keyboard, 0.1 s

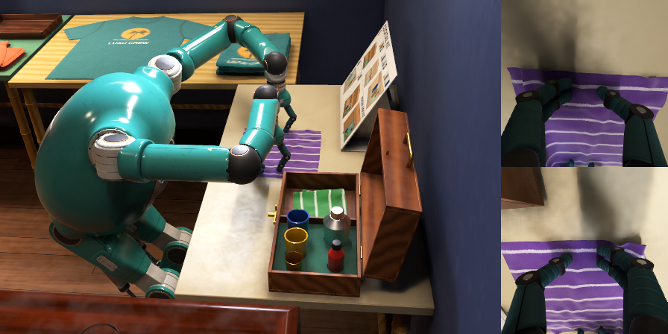R 1 1002 1428, 1 100 -1, -99 1 16, 36, tips 0 -27 146, 12 26 147, -12 26 147. L 33 1003 1650, 0 100 0, 99 0 -15, 36, tips 0 27 146, 12 -26 147, -12 -26 146. Base. Camera 1825, -3 57 82, 100 6 0

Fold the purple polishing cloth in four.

R> f3 x1 L> f2 s1 x1
